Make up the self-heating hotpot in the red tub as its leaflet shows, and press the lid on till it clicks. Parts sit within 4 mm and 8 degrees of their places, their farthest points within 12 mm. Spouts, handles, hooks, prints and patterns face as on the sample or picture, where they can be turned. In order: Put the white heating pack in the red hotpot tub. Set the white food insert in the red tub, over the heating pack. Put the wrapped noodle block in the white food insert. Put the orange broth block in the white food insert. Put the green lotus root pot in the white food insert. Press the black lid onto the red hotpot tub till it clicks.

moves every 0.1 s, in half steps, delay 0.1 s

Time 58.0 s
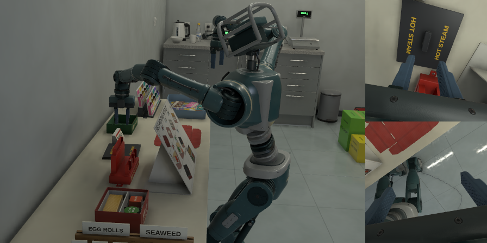C517 R553594787501600501541499591110e626553798 L442653725501600500600499500038e481579663

hold
L500504500
L500518500
L500538500
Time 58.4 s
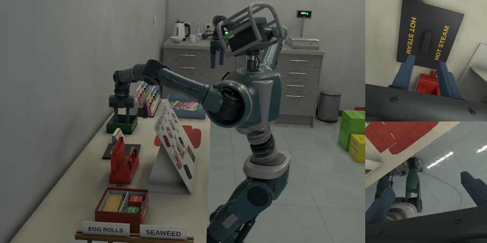C517 R553594787501600501541499591110e626553798 L442653725501600500600499500038e481580663

L501560501
L501574501e489546502
L501582501
L500582500503500500500
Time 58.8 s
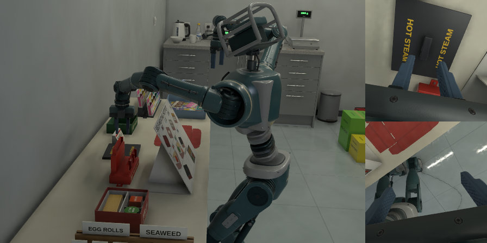C517 R553594787501600501541499591110e626553798 L442667725501600500600499500038e480586664

L501576501
L500564500
L500544500
L500528500500500500493
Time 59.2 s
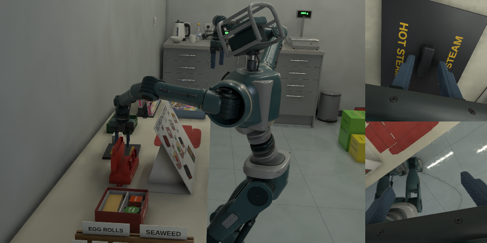C517 R553594787501600501541499591110e626553798 L443683725501600501600499500038e478596666

L500514500
L501508499
hold
L500502500
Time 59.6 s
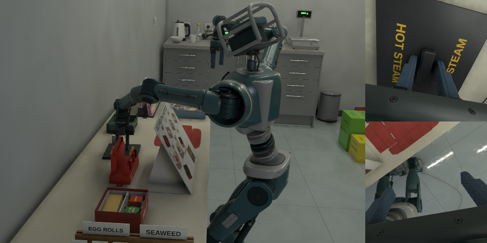C517 R553594787501600501541499591110e626553798 L443686725501600501600499500031e478599667

L500500500500500500478
hold
hold
hold
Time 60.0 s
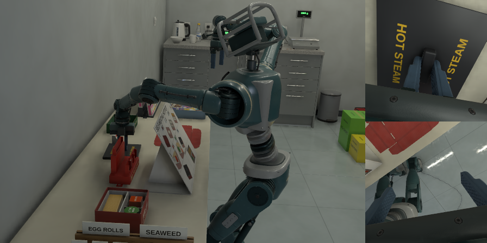C517 R553594787501600501541499591110e626553798 L443686725501600501600499500017e478599667

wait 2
L500480500
L500460500
L496442496
L491430490
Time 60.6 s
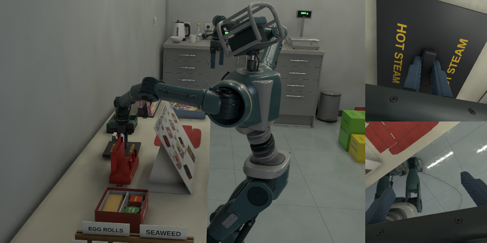C517 R553594787501600501541499591110e626553798 L443681725501600501600499500017e478596666

L483416478
L475406469
L471402461
L471404459
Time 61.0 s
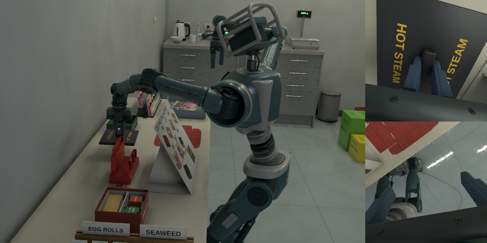C517 R553594787501600501541499591110e626553798 L439664721501600501600499500017e478586660

L474410462
L474422462
L470450454
L465474443500502500500
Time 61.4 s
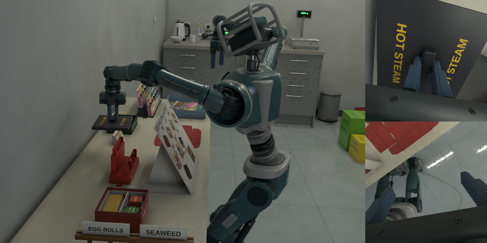C517 R553594787501600501541499591110e626553798 L433644712501600501600499499017e479578653

L460492425
L454498410e492514446
L455500401499502501500
L459502397
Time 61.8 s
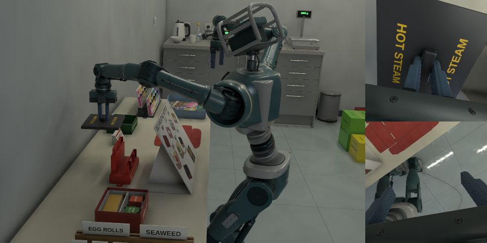C517 R553594787501600500541499591110e626553798 L423641694501600501600499498017e478579640

L468502395
L474502395
L481500394500502500500e505516431
L486498392
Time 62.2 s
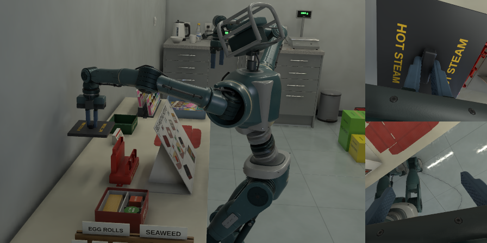C517 R553594787501600501541499591110e626553798 L417641674500600501600500498017e478580630

L496500391
L502500388499502499500
L509500393
L516502392
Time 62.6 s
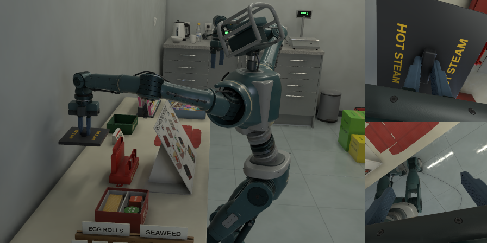C517 R553594787501600500541499591110e626553798 L415641647501600501600499496017e483583610

L524500395499502501500e539518420
L530500396
L534508400
L540520403
